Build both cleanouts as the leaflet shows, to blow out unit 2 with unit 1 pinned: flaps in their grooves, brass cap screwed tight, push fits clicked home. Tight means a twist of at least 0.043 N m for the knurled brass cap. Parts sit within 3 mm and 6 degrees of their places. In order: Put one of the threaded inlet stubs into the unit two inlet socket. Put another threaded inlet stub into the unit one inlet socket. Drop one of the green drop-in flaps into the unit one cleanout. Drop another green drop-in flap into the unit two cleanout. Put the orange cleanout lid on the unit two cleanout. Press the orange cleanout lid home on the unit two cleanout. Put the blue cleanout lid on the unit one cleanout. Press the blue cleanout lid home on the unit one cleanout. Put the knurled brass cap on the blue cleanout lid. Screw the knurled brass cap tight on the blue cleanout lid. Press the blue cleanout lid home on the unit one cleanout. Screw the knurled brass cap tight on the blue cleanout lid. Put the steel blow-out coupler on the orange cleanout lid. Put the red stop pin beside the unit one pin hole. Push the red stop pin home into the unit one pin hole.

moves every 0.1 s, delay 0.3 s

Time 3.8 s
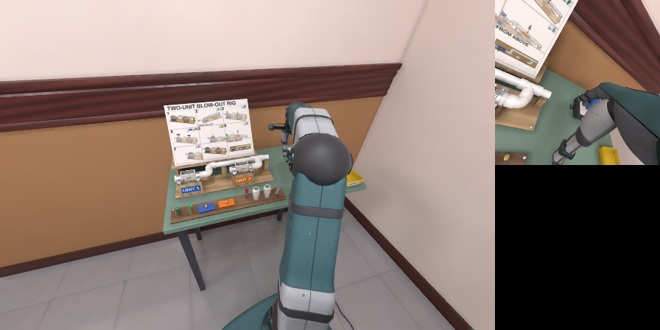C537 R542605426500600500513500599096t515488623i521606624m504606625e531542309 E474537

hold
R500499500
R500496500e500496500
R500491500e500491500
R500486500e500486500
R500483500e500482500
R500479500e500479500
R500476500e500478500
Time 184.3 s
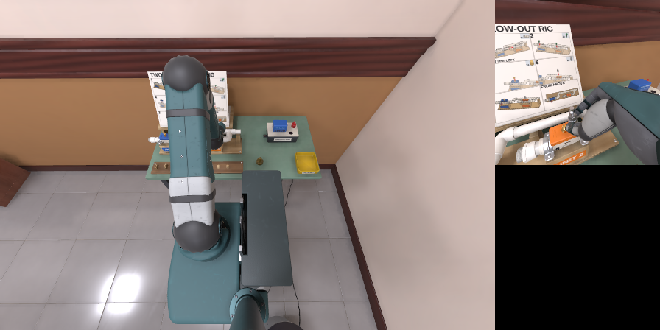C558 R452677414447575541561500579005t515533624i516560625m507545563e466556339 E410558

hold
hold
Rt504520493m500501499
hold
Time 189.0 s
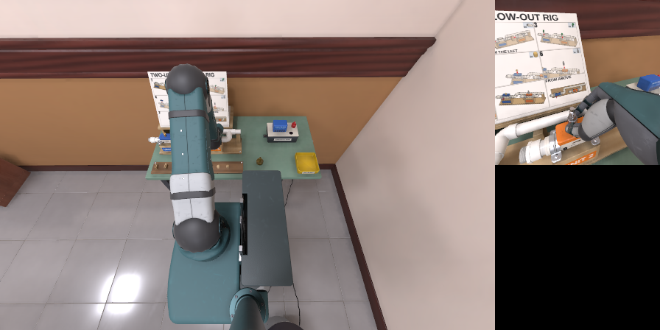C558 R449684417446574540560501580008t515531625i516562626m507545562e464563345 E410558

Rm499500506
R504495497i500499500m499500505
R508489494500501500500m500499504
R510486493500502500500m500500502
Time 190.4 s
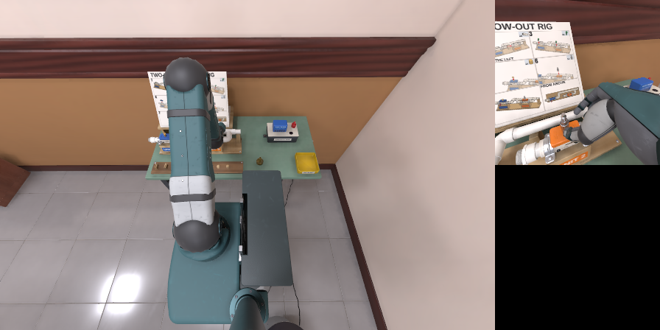C558 R453678414447574541562501578018t515523624i515570626m506543574e466557341 E410558

R489500456497492493500t501506499i501493499m500500499
R490518455494486486500t500501500i500499500m500500501
R494530463492481480500
R497536471490479478500m500500501
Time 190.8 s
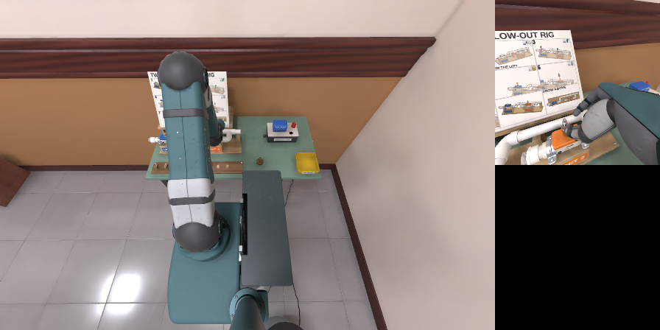C558 R452672411448575540561500579011t515528624i515565625m506543574e466552336 E410558

R498536476490478479500
R498532480492481482500
R498527484494484486500
R499520489495488490500
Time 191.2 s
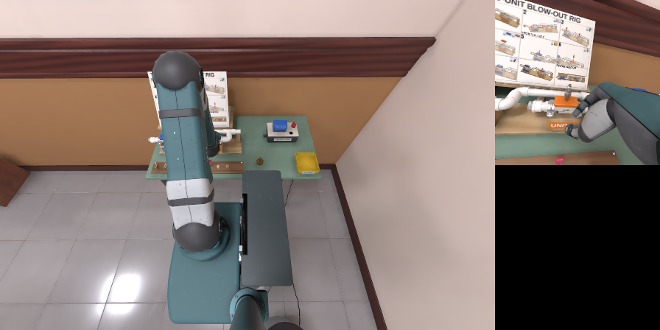C558 R450683394461590521540496592009t515529624i516564625m506543575e464552336 E410558

R500514493497492494500
R500507496498496497500
R500502498
hold
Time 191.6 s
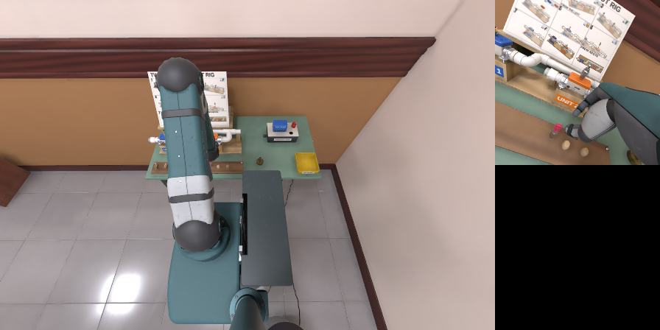C558 R450695386479598505516499599010t515529624i516564625m506543575e462557340 E410558

hold
hold
R497505502500499500500
R493510504
R492516504500498500500
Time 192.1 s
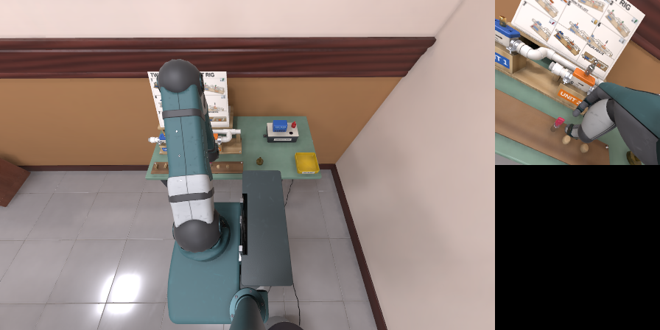C558 R451697385481598502513500599010t515529624i516564625m506543575e462559341 E410558

R492520504500498500500
R494519502
R496514501501499500500
R498508500
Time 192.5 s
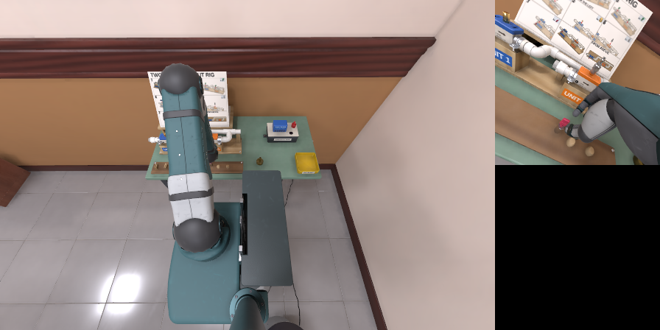C558 R448702386482598502510500599010t515529624i516564625m506543575e461562344 E410558

hold
hold
hold
Rt500504500i500496500
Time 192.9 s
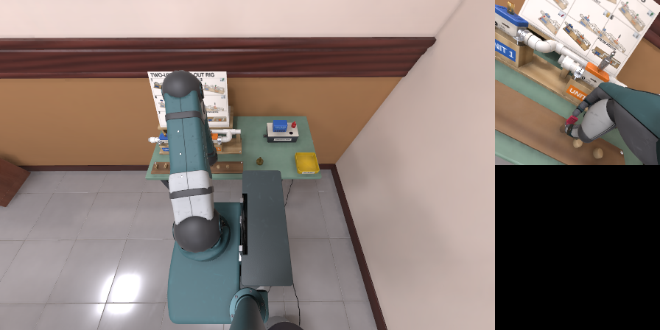C558 R447707387481598502509500600010t515529624i516564625m506543575e459568347 E410558

hold
Rt500504500i500495500
Rt500504500i501495500
Ri501495500
Rt500503500i501495500
Rt499503500i500495500
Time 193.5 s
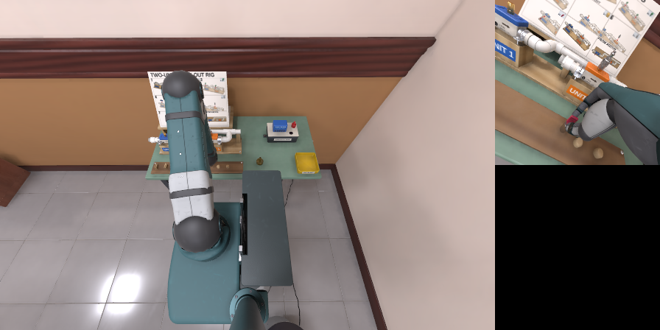C558 R447707387481598502509500600004t515533624i516560625m506543575e459568347 E410558

Rt499504500i500495500
Rt500501500i500499499
Rt501503499i501495498m500500499
Rt502507497i502491496m500500497
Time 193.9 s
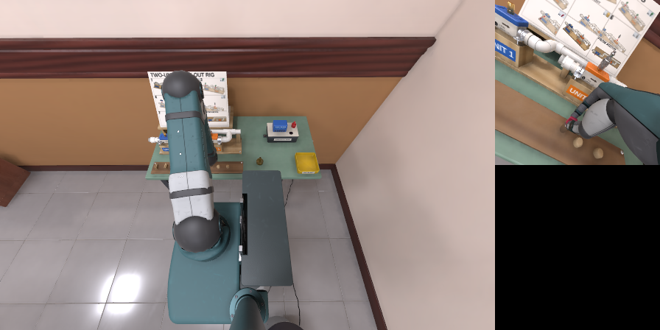C558 R447707387481598502509500600000t515536624i516555626m506543575e459568347 E410558

Rt502511496i502490495
Rm500500497
Rm500500497
Rt501510497m500500497
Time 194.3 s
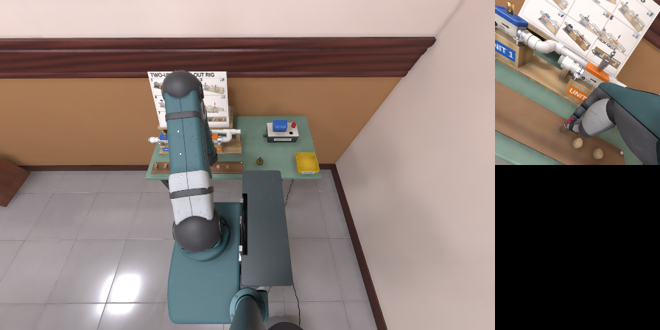C558 R447707387481598502509499600000t515536624i517552626m506543574e459568347 E410558

Rm500500497
hold
R499492500t501509497m500500497
R499479500500499500500
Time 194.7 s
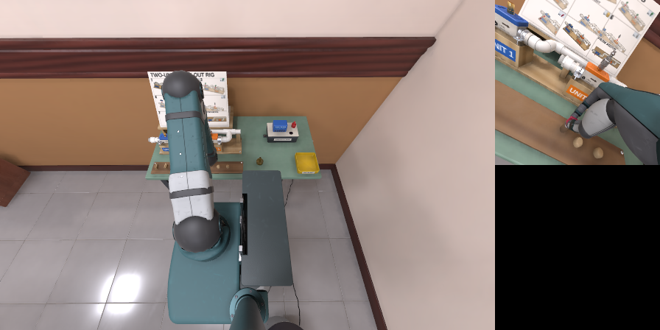C558 R447707387481598502509500600000t515538624i517553625m506543569e459568347 E410558

R493468500503494497500m500500497
R482462498508484492500
R473467496513477488500m500501497
R468480495515474486500
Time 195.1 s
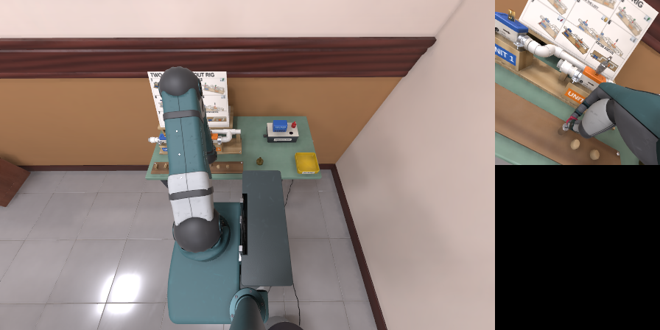C558 R446701387482598502508499600000t515538624i517553625m506544566e459565345 E410558

R466490495517473486500
R465494494518474485500
R465494493519474485500
R465495493520475485500
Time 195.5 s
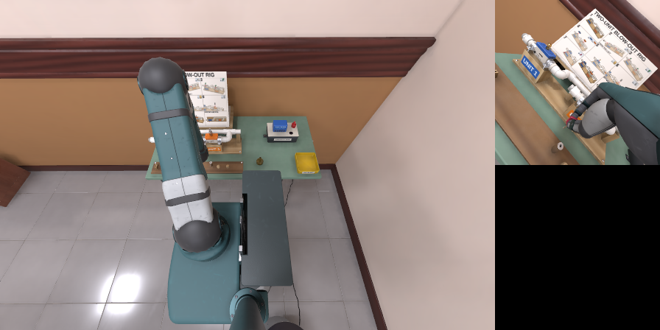C558 R436690386496598517474482595000t515538624i517553625m506545563e454556338 E410558

R465496493521476485500
R464498495522477485500
R462502496523478485500
R459506498524479485500
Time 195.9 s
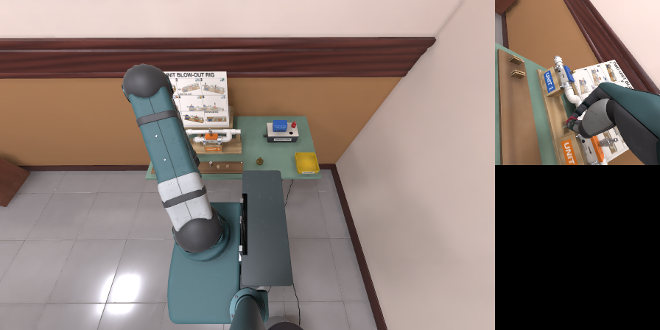C558 R423687385506589545437469571000t515538624i517553625m506545563e444559337 E410558

R456511502526480485500
R454515505527482485500
R452519507528483485500
R450521509529485486500
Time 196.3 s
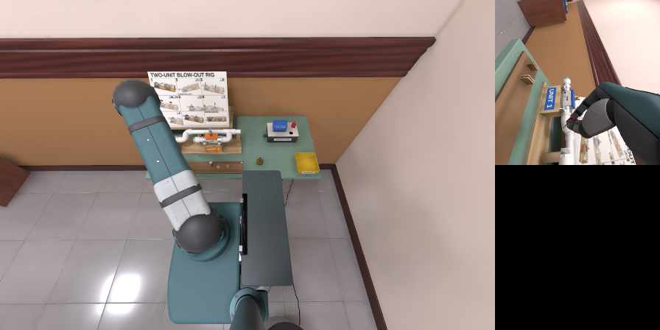C558 R407687385505568574413468536000t515538624i517553625m506545563e433568338 E410558

R454521511525489488500
R463519515519493492500
R474514516512497495500
R485510515
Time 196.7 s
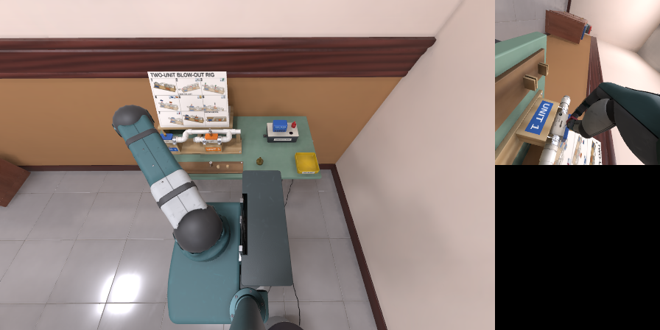C558 R387694389497532595402480504000t515538624i517553625m506545563e420587339 E410558

R492506511
R496503505500500500500
hold
hold
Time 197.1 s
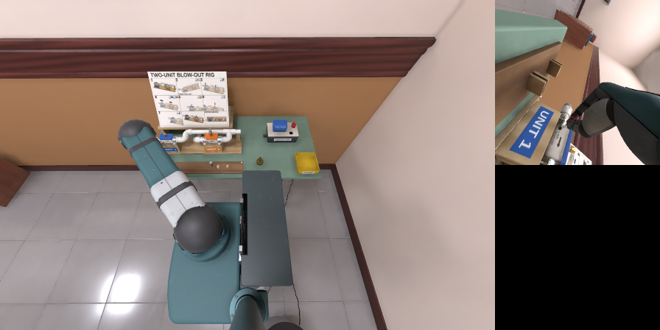C558 R378699396495518598401486497000t515538624i517553625m506545563e416601339 E410558

hold
hold
R500499503497500500500
R499499507495501500500
R499499509
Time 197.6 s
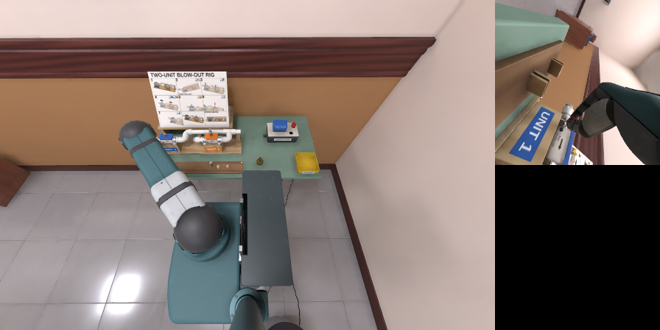C558 R377699397495518598401486497000t515538624i517553625m506545563e416602339 E410558

R499500508499501500500
R500500505
hold
hold
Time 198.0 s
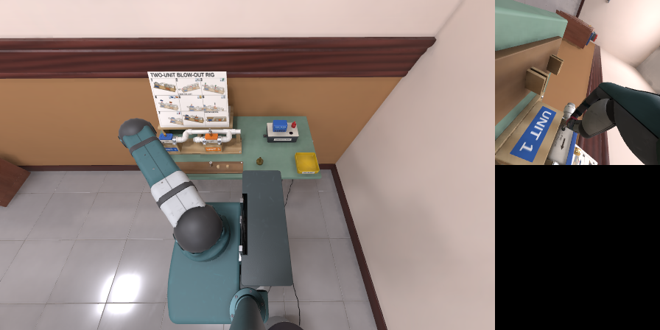C558 R377699399496522597401486499000t515538624i517553625m506545563e416600339 E410558

hold
R499500503
R498500506
R499500507
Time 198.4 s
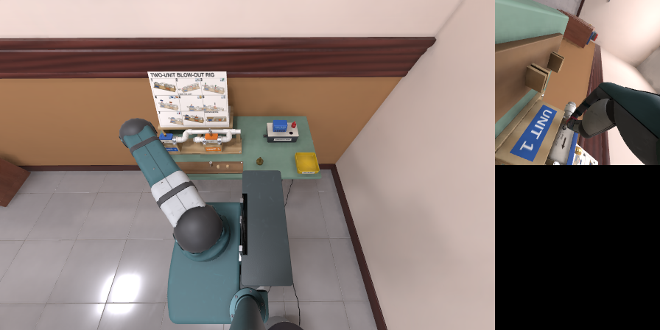C558 R377699400496522597401486499000t515538624i517553625m506545563e417600339 E410558

R500500507500501500500
R500500506
hold
hold
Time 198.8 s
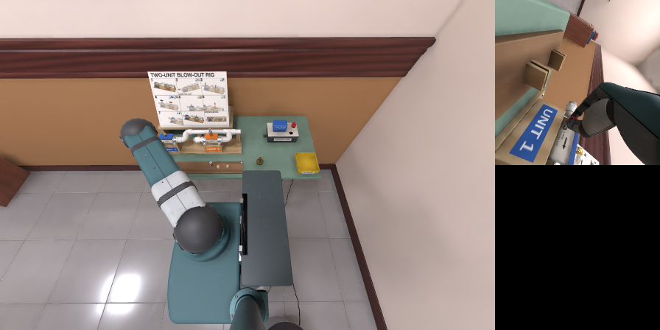C558 R377699402497523597401486500000t515538623i517553625m506545563e417600340 E410558

hold
Rt501504499i501495499
Rt499500500i500499500
Rt500498500i500502500
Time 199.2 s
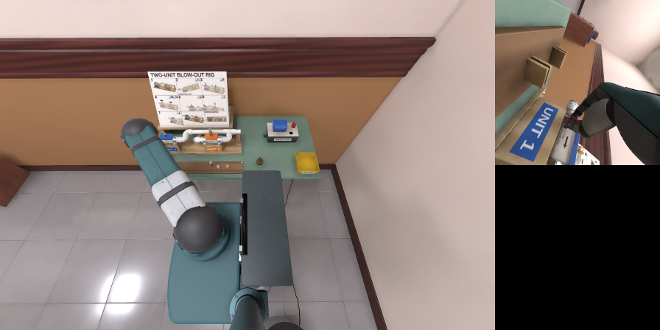C558 R377699403497522597401486500000t515538624i517553625m506545563e417600340 E410558

Rt500496500i499504499
hold
hold
Ri500504500m500498503
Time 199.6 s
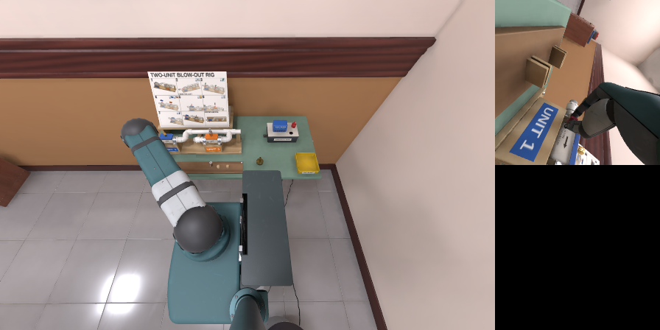C558 R377699403497522597401486500000t515536624i517555625m506545563e417600340 E410558

Rt500499501i500503501m500499507
R500500498m500499507
R500500495500499500500t500499500i499501500m500500503
R500500491t500499500m500500502
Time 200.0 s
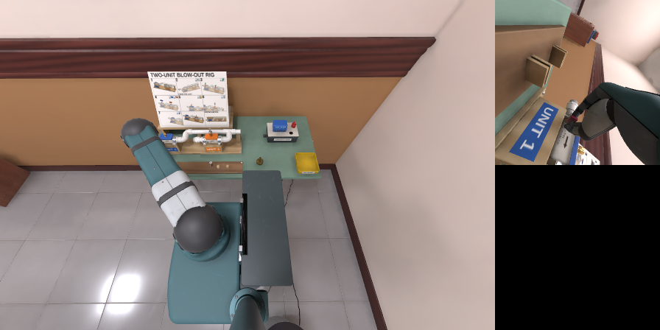C558 R377699403497523597401486500003t515534624i516559625m506543565e417600340 E410558

R500500487500499500500m500500502
R500499487500498500500i500501500
R500500489m500500502
R500500493m500500502
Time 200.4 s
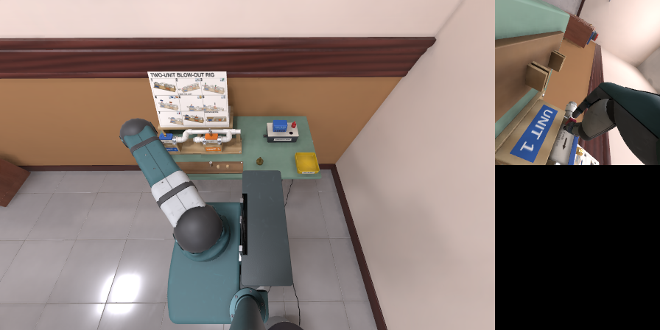C558 R377699400496523597401486499004t515532624i516561625m506543570e417600340 E410558

Rm500500502
Rm500501502
hold
hold
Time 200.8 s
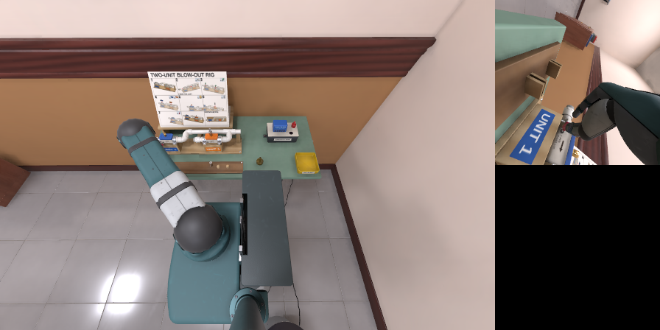C558 R377699397495523597401486498005t515532624i516562625m507543572e416600339 E410558

Rt500505500i500496500
hold
Rt500505500i500496500
Rt500505500i501496500
Rt500504500i501496500
Rt500505500i501496500
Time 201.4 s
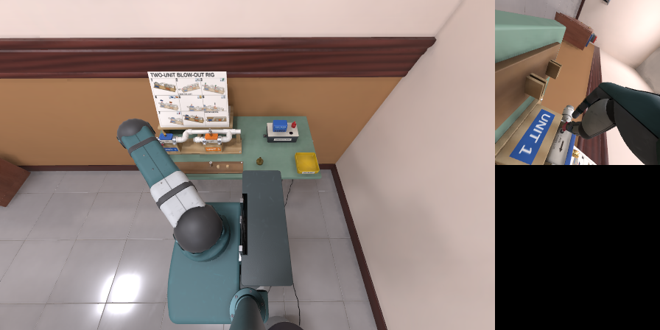C558 R377699396495523597401486498001t515535624i516559625m507544574e416600338 E410558

Rt500504500i500496500
Ri500496500
Rt500505498i500496498m500500499
Rt501511496i502490496m500500497
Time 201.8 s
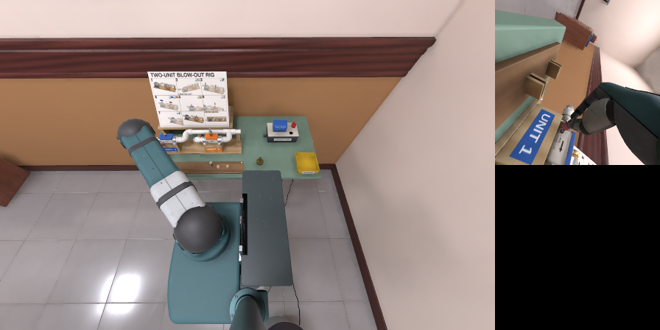C558 R377699396495523597401486498000t515540625i517555625m507544574e416600338 E410558

Rt501506498i501496498
Rt500505499m500500497
Rt500504499m500500497
R500500501i500496499m500500497
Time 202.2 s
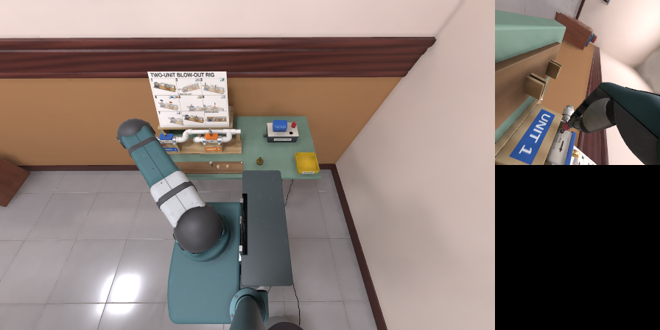C558 R377699396495523597401486498000t515542624i516553625m507544573e416600338 E410558

R501500503
R501501506500501500500
R501501509i501496499
R500500510500501500500
R500499511500501500500
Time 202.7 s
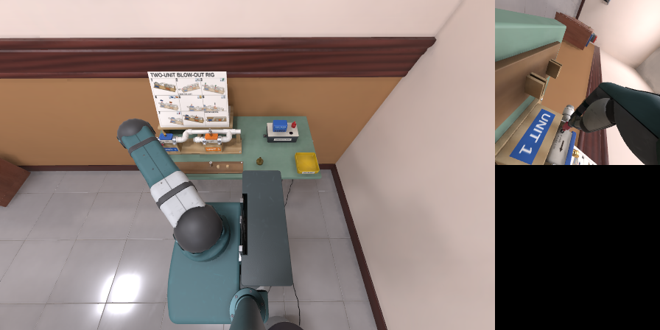C558 R377699397495523597401486498000t515543625i516554626m507544569e416600339 E410558

R499499512500501500500t500506498i501493498
R499500513500501500500
R499500510
R500499506
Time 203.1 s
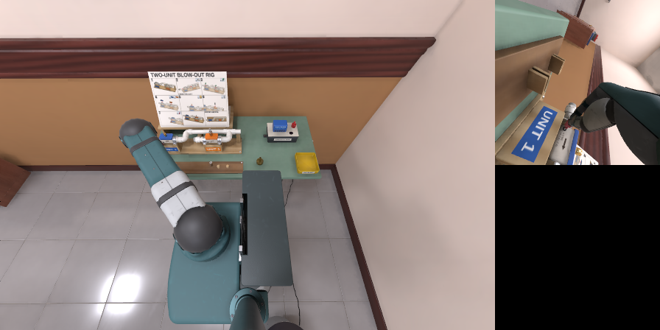C558 R377700400496523597401486499000t516544624i517554626m507544568e417600340 E410558

Rt501506498i501492497
R499500505
hold
hold
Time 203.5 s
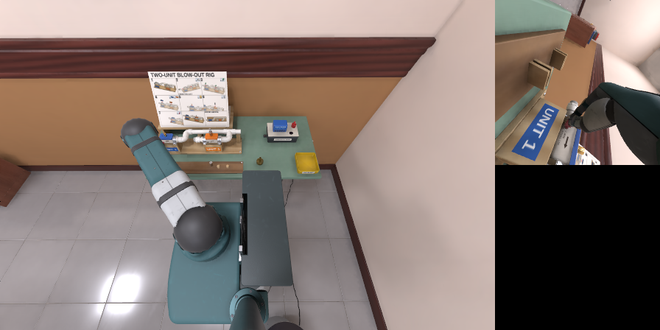C558 R377700403497523597401486500000t515544624i517554626m507544568e417600341 E410558

R499499499t500503499i501495498m500500501
R500498491500499500500t500490501i500506500m500500503
R503494481500498500500t500478501i499517500m500500505
R509487472t500476500i498520500m500500505
R514480471500499500500m500500502
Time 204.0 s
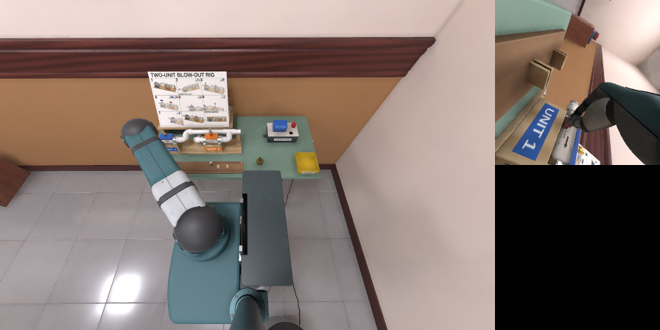C558 R377700402497523597401486500000t515544624i516554626m507544568e417600340 E410558

R517474475m500500501
R518471478i500502500
R519470481t500499500
R517473484
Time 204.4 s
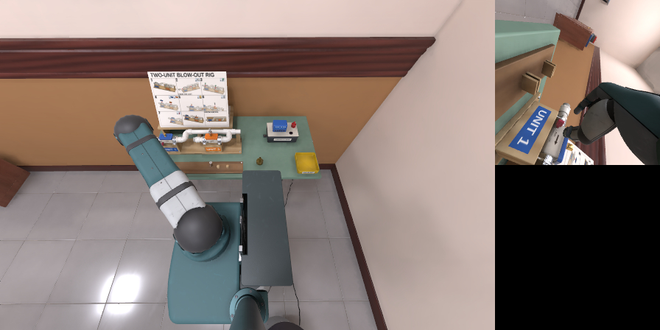C558 R380695392495523597401486498022t515521625i515573626m507544574e416594338 E410558

R514479489
R509487493
hold
hold
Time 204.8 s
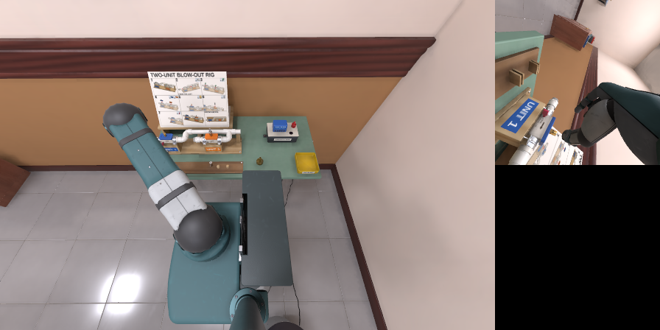C558 R387683384495523597401486498026t515518624i515575626m507544574e418582335 E410558

R501500501
hold
hold
hold
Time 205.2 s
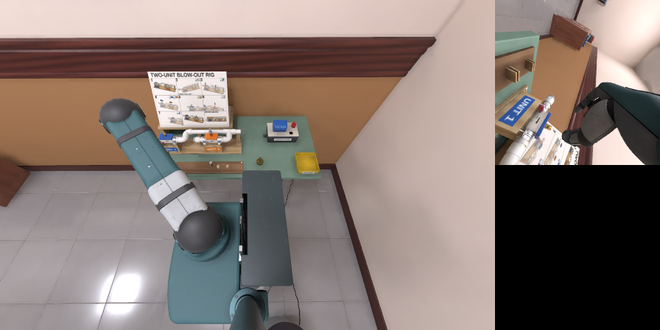C558 R390680382495523597401486498026t515518624i515575626m507544574e419579335 E410558

hold
hold
hold
hold
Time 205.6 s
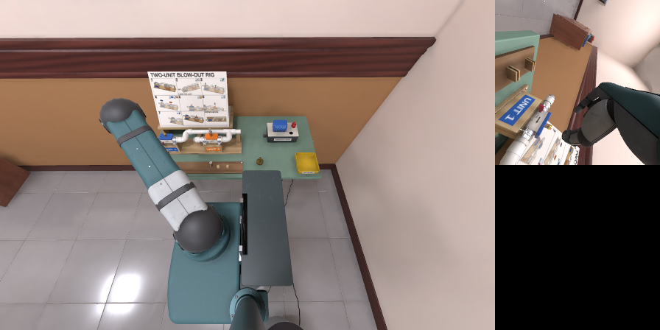C558 R390680382495523597401486498026t515518624i515575626m507544574e419579335 E410558

hold
hold
hold
hold
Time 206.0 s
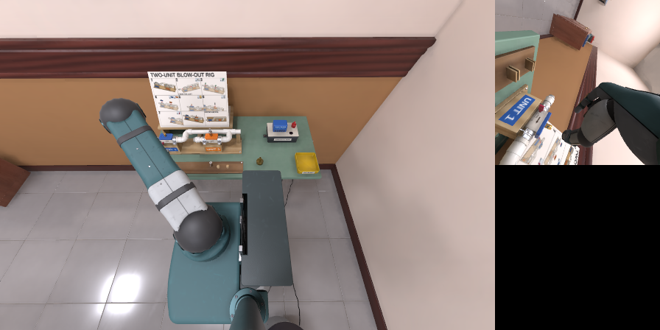C558 R390680382495523597401486498026t515518624i515575626m507544574e419579335 E410558

done
